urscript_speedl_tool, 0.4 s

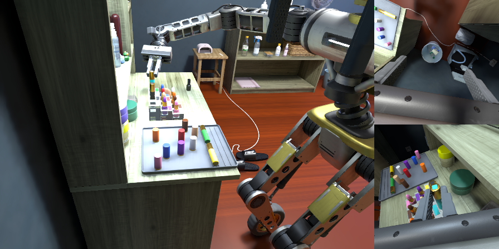R -113 327 867, -10 47 -88, -99 0 11, 17. L 138 62 277, 0 100 0, 33 0 -95, 110. Base. Camera 469, 3 53 85, 100 -5 0

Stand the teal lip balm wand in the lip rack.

speedl(in_tool([-0.022, 0.000, 0.012, 0.00, 0.00, 0.00]), a=5) # right
rq_move(234) # right
speedl(in_tool([0.000, 0.000, 0.000, 0.00, 0.00, 0.00]), a=5) # left
rq_move(0) # left
set_base([0.000, 0.000, 0.000])
